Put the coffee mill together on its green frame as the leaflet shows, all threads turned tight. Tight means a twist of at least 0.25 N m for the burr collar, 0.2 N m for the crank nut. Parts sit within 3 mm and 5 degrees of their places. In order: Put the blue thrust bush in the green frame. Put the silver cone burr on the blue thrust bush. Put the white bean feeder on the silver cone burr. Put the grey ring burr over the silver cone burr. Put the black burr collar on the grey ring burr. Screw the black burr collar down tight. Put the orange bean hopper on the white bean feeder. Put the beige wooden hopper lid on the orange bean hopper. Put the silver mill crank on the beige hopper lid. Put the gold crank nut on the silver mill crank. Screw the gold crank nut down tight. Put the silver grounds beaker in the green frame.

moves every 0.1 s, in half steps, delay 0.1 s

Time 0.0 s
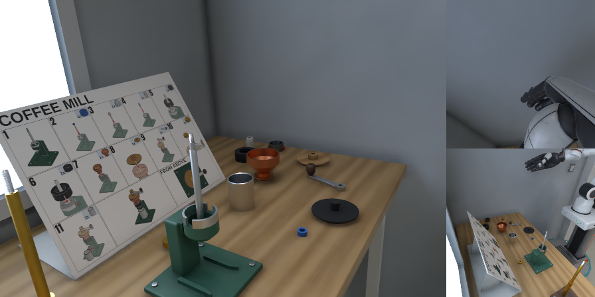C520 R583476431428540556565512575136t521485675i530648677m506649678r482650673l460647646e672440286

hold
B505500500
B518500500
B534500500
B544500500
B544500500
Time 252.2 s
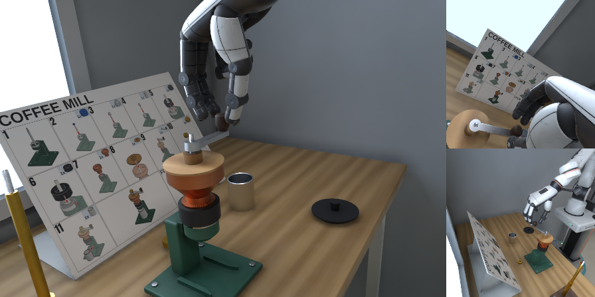C520 R498532386498600501435498576032t521540676i534593678m509593678r486558591l469557581e619429338

R503456501r500499502l501500502
R502466499l500499502
R502478499
Rl500499501
hold
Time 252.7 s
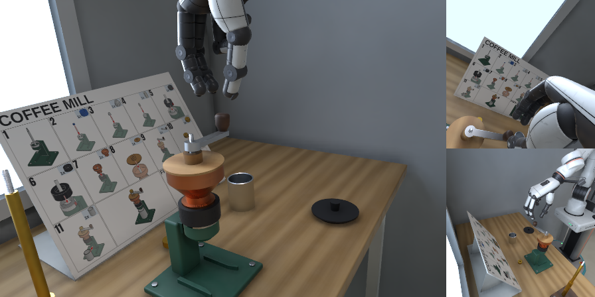C520 R498522386498600501434498576032t521540676i534593678m509593678r486557594l469556584e622429337

hold
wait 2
Rt500494502i499508502m499495496
Rt499478504i496526504m498478479
Rt499460502i494539502m499468453
Rt500456497i490538497m500476445
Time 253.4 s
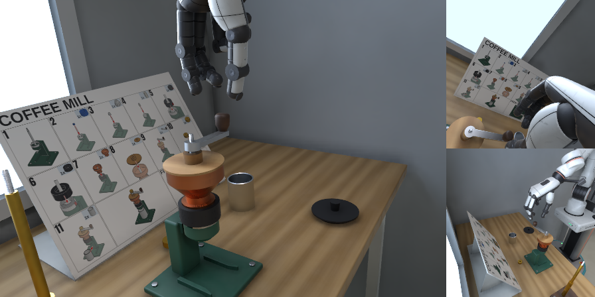C520 R498522386498600501434498576049t521524680i532613682m507576663r486557594l469555585e622429337

Rt501468495i492528494m502492458
Ri495515495m501499480
Ri498506498m501500492
Rm500502494
hold
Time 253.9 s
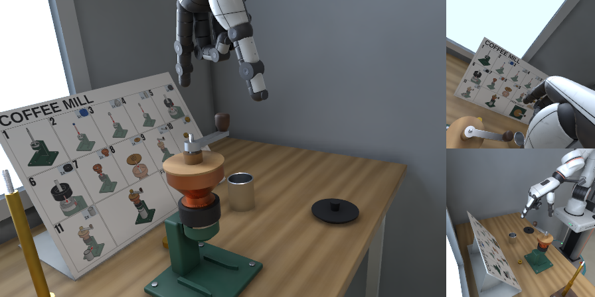C520 R498522386498600501434498576098t521485675i522649676m509560609r486557594l469555585e622429337

R500498500t500507501i500497501
R487490499501496502500t500513502i500492502
R471480496504492505500t500515501i500489502
R448468494510486509500t500512500i500489500
R429460493514482514500t500510500i500489500
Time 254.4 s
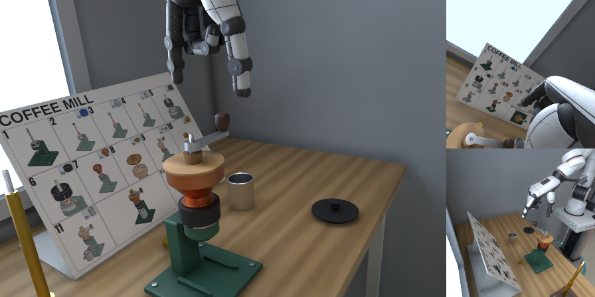C520 R495520385497600502432496573082t522497677i522640678m509562605r486557594l469555585e620429338

R416466500517478517500t500511500i500490500
R414476510518476519500t500513500i500488500
R417492519519474521500t500511500i500489500
R426506526519472521500t500509499i499489500
R441524529515470518500t500508494i499489493
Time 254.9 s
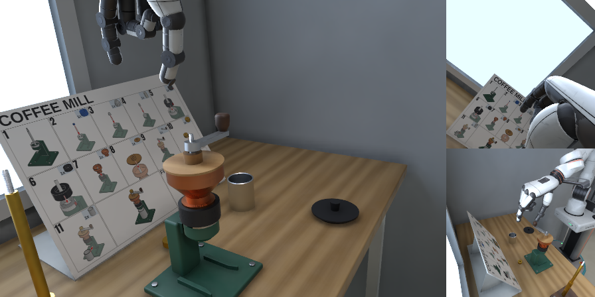C520 R469514388480596517419474553052t522517677i522619678m509562605r486557594l469555585e611430340

R453534529512470515500t500509486i500489487
R476530520508478510500t500508484i502489480
R494516511504488505500t500503492i502489486
R501506508501492504500t501505491i501496492
R500510506501492502500t502507493i501497498
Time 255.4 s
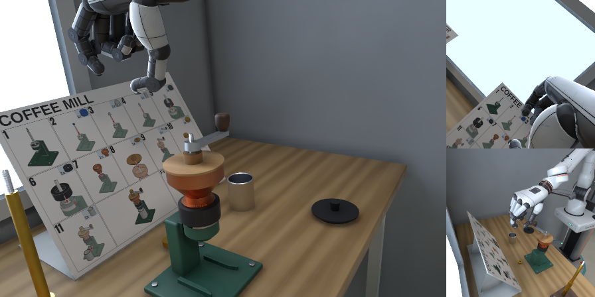C520 R459521393469593520413464533030t522529661i523599657m509562605r486557594l469555585e602433344

R498512507501492502500t501505496
R497510508503492501500t502503498
R497508510503492503500t500501499
R498508507501492502500t500501499
R502520506502488499500
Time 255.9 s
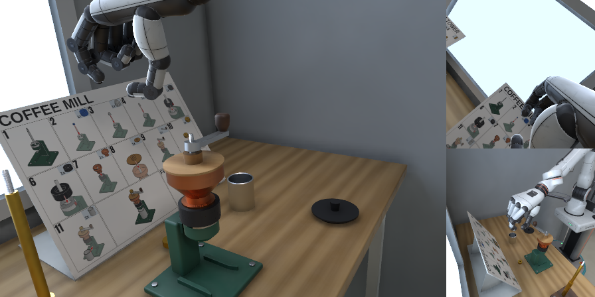C520 R458524395467592519411462526023t524536654i524598656m509562605r486557594l469555585e600433346

R505540509502476495500
R509554512502466493500
R516562513500458489500
R520560514498462488500
R520542512498466490500
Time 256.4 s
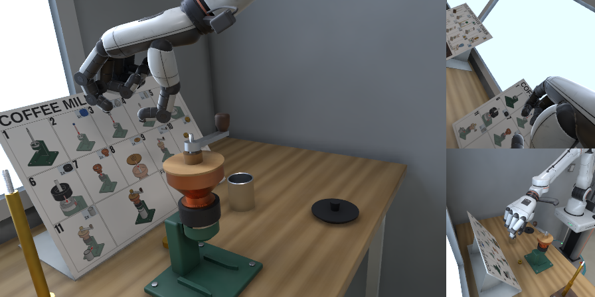C520 R460537397468594512405467499023t524536654i524598656m509562605r486557594l469555585e595436352

R520538512498466490500
R516534513498466490500
R513536512500466489500
R512538510499466487500
R512540510499466487500
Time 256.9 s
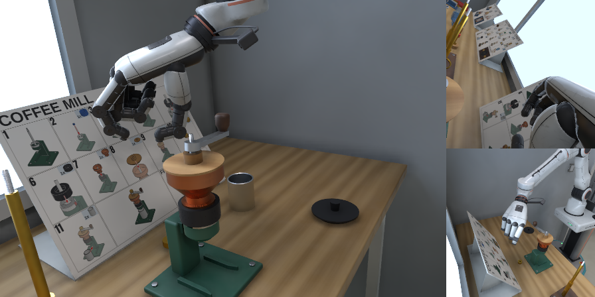C520 R464549400475597503408478468023t524536654i524598656m509562605r486557594l469555585e587443362

R512544508498466488500
R510550505499468487500
R508556499501468487500
R505562492501468487500
R504570488501466487500
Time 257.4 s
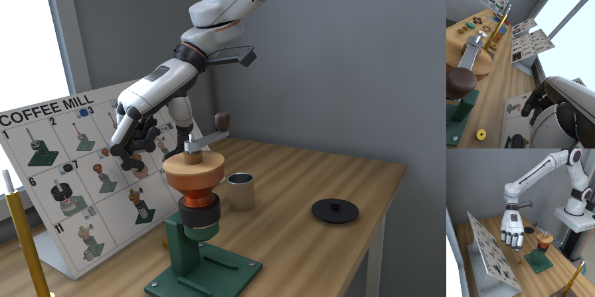C520 R468564400488599497421489440023t524536654i524598656m509562605r486557594l469555585e576454372

R504578481504466488500
R501580476505470490500
R499568475505476492500
R499548481504482494500
R499528487503488497500
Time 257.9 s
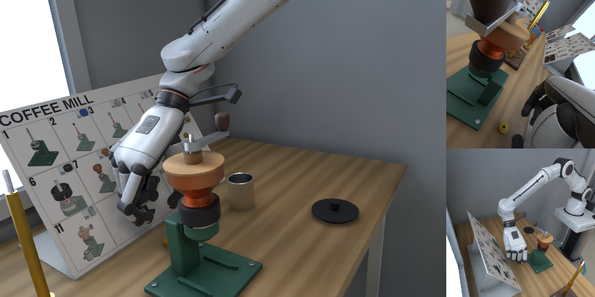C520 R468584395500600499440499420023t524536654i524598656m509562605r486557594l469555585e564471376

R500510496
R502500499
hold
hold
R509506496
